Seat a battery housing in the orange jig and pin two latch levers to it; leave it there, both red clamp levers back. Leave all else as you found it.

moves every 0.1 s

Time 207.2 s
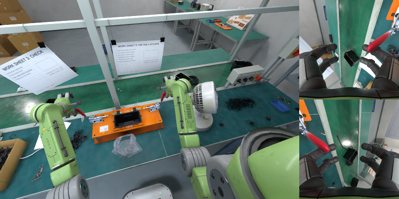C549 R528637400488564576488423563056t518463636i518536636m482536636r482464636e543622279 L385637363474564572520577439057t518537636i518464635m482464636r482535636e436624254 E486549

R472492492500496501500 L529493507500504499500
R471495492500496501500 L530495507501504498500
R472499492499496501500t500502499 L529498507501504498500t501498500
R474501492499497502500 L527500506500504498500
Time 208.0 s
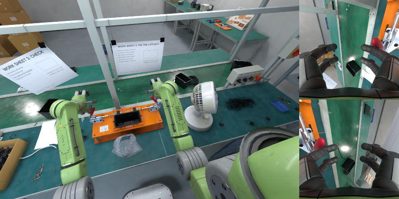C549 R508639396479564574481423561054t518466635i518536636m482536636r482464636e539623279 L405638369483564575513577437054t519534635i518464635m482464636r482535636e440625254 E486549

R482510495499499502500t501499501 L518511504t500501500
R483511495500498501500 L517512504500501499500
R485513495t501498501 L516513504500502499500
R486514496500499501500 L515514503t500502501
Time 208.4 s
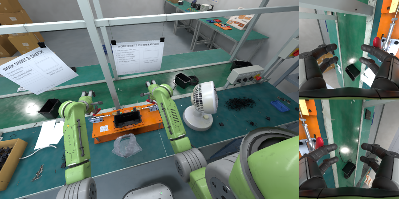C549 R501643394477564573480423561054t519465636i518536636m482536636r482464636e538624278 L411643371486564575511577437054t519534635i518464635m482464636r482535636e442626254 E486549

R488514496 L513514503501501499500
R489514496t500498500 L512514502
R492512497500500500500t500498500 L510513501500501500500t500502500
R493510498500499500500 L507510501
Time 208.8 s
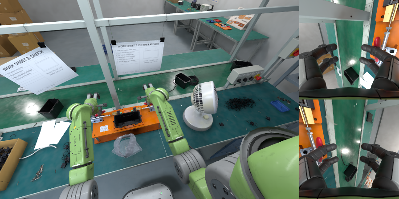C549 R496648393476564573479424561056t519464636i518536636m482536636r482464636e537626277 L416648372487564575511577437055t519536636i518464635m482464636r482535636e443628252 E486549

R495508498 L505508501
R497506498 L504506500
Lt500499500
Rt499500500 L501501499
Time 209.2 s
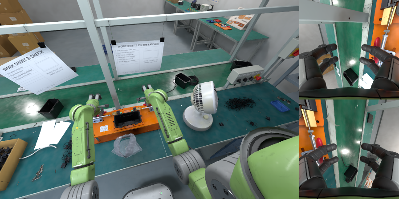C549 R495650393475564572479424561055t519465636i518536636m482536636r482464636e537626277 L417650372487564576511577437055t519535635i518464635m482464636r482535636e444628252 E486549

hold
Lt500501501
R501501497 L501500498
R505500486 L503499486t500502501
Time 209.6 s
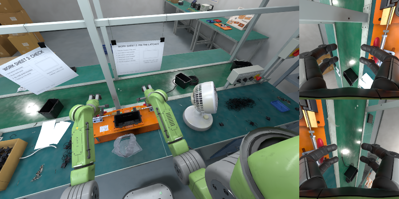C549 R495650392475565572479424561054t518465635i518536636m482536636r482464636e537626276 L418650371487564575511576437054t519535636i518464635m482464636r482535636e444628252 E486549

R507499474t500498501 L507498474
R503501469t501497501 L512500472
R495504472t501499500 L518504478501501500500t500500499
R482514480500499500500t500501499 L525514491
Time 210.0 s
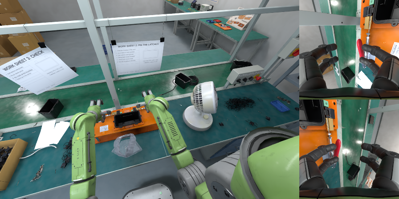C549 R494652380475564573479423561057t519463636i518536636m482536636r482464636e540628267 L423652362488564576510577437056t519536636i518464635m482464636r482535636e446630242 E486549

R472521489 L530521504
R473519503 L522519516
R479511516 L511512523
R486504523 L501504527500500500500
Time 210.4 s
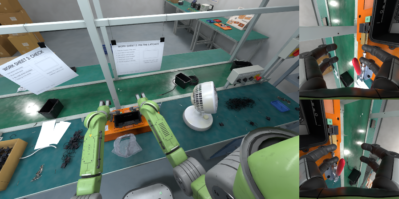C549 R484659383475565572478424561055t518464635i518536636m482536636r482464636e537629269 L431659369488564576510577437056t519536635i518464635m482464636r482535636e448631244 E486549

R492499524 L495499525
R499490515500501500500 L494490514
R505482505 L494482502500499500500
R510475501501502501500 L491475496500498500500
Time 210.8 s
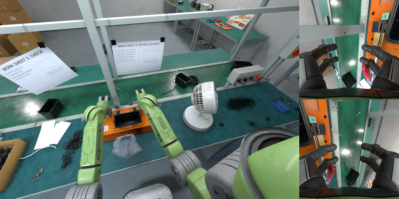C549 R484654389476565572479424561055t518464635i518536636m482536636r482463636e534627275 L429654374487564575511577437056t519536635i518464635m482464636r482536636e447629251 E486549

R513473502501503500500 L488473495500497500500
R517472504500503500500 L484473495500497500500
R522472506500504500500 L478471495500496500500
R529473508500505500500r500501500 L471472494500495500500
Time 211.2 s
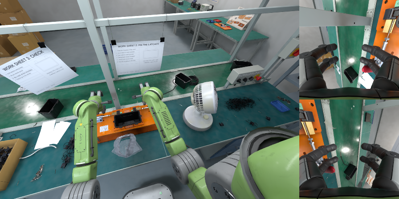C549 R492643391479564574483423562055t518464635i518536636m482536636r482463636e535624277 L420643372483564575515577438056t519536635i518464635m482464636r482536636e445626253 E486549

R534475509500506500500 L466475492500494500500
R538479510500507499500 L462480490500493500500
R541486510500507499500 L459485489500493501500
R542493511500507500500r500501500 L458493489500493501500
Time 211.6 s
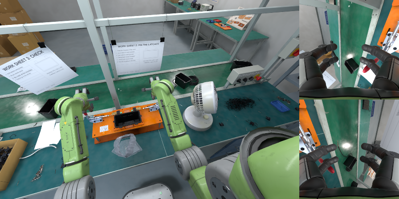C549 R509635396487564576489423563055t518464635i518536636m482536636r482464636e537622279 L403635369476564573521577439056t519536635i518464635m482464636r482536636e442623255 E486549

R543499511500507500500 L458499489500493500500
R542505511500507500500 L458506489500493500500
R541512510500507499500 L459511489500493501500
R538519509500507499500 L462518490500493501500
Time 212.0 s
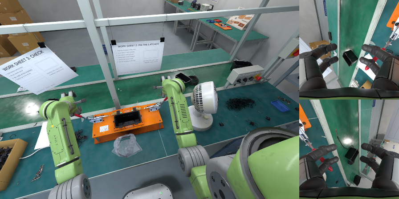C549 R528639401495565576495424564056t518464635i518536636m482536636r482464636e541622280 L384639364468564570527577442056t519536635i518464635m482464636r482536636e437624255 E486549

R535524508500506500500 L466523491500494501500
R530526507500505500500 L472527492500495500500
R524528505501504500500 L477529493500496500500
R517529503501503499500 L483528494500497501500
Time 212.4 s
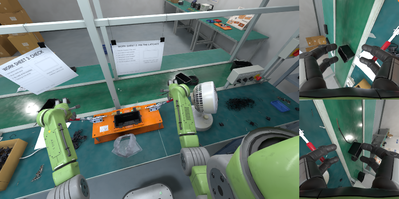C549 R539649404499565576500424565056t518464635i518536636m482536636r482464636e543625281 L373649362464564568531576443056t519536635i518464635m482464636r482536636e435626255 E486549

R512526502500502499500 L488526495500498501500
R508522501 L493523497
R506518500 L496518498500499500500
R503513499 L498513498
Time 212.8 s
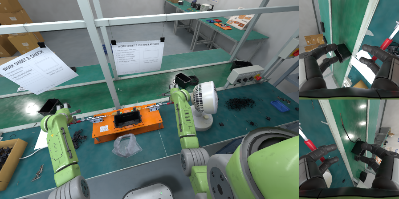C549 R543659405501565576500424565056t518464635i518536636m482536636r482464636e544628280 L370659361463564567531576444056t519536635i518464635m482464636r482536636e434629254 E486549

R501509499 L499508498
L500504499
R500501499 Lt500500501
Rt500499501
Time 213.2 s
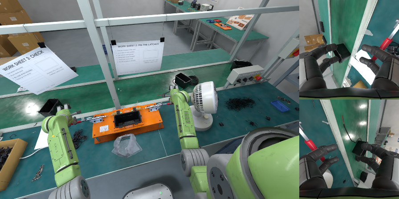C549 R543662405501565576500424565055t518465635i518536636m482536636r482464636e544628280 L369662361463564567531576444055t519535636i518464635m482464636r482536636e434629254 E486549

R500500499
R500498499 L501499499
R501489496 L502489496t500502500
R502477491 L503477492e502499496
R504468487 L503468487e502499495
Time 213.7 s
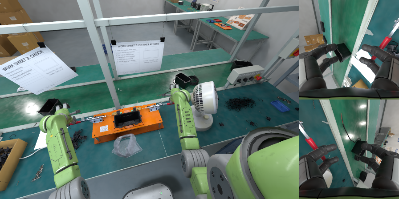C549 R543657403501565576500424565056t518464636i518536636m482536636r482464636e544627278 L370657359463564567531576444056t519536636i518464635m482464636r482536636e435629252 E486549

R505464484e501495492 L504465484t500499500
R505461482e501497494 L504462482t500499500
R505461482e501494493 L505461481e501495497
R505466484500501500500e501495497 L504466483e502493495
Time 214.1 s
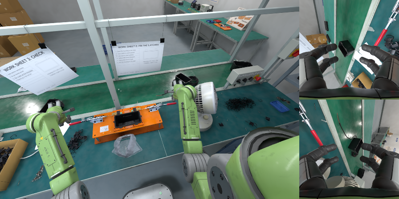C549 R545642396501564577500423564056t518464636i518536636m482536636r482464636e545626275 L371642352462564567531577444056t519536636i518464635m482464636r482536636e436628250 E486549

R504474487 L503474487
R502485493 L502485493
hold
hold
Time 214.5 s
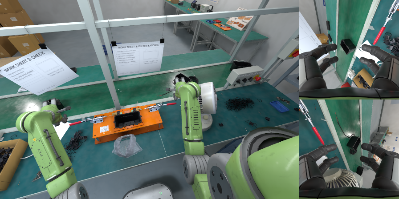C549 R546636393501564577501423564056t518464636i518536636m482536636r482464636e545626274 L372636349462564567531577444055t519536636i518464635m482464636r482536636e437626249 E486549

hold
hold
hold
hold
hold
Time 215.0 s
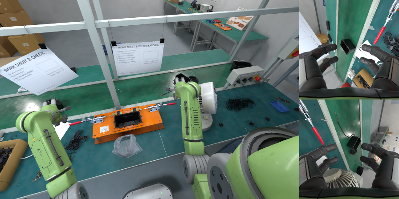C549 R546636393501564577501423564056t518464636i518536636m482536636r482464636e545626274 L372636349462564567531577444055t519536636i518464635m482464636r482536636e437626249 E486549

hold
hold
hold
hold
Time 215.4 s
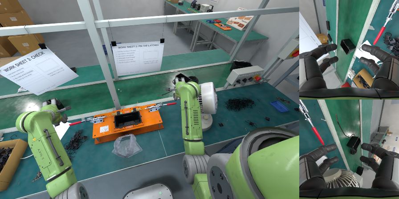C549 R546636393501564576501424564056t518464636i518536636m482536636r482464636e545626274 L372636349463564567531576444055t519536636i518464635m482464636r482536636e437626249 E486549

hold
hold
hold
hold
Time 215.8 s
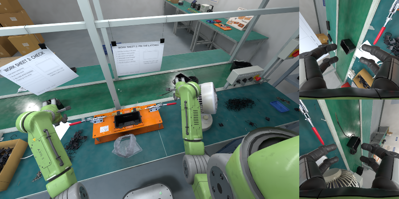C549 R546636393501564576501423564056t518464636i518536636m482536636r482464636e545626274 L372636349463564567531576444055t519536636i518464635m482464636r482536636e437626249 E486549

done
